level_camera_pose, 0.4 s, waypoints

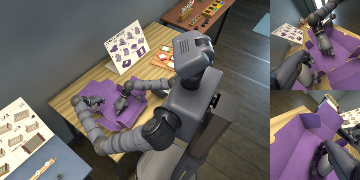R -95 1161 729, 3 100 5, -67 6 -74, 16, tips 17 25 106, 17 69 107, 7 43 74, -10 40 66, -21 39 60. L -234 1061 695, 15 99 -3, -53 6 -85, 13, tips 17 -27 106, 17 -67 108, 6 -44 74, -10 -40 66, -21 -39 60. Base. Camera 1161, 0 78 63, 100 0 0
R476790432503600505433506426016t500500500i500500500m500500500r500500500l500500500 L442765424515599497447506415013t500500500i500500500m500500500r500500500l500500500 B500500500

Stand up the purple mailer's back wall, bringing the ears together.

R477793432506600507433509426023i497513506r500500499 L436770427517598495447505415013m500500499
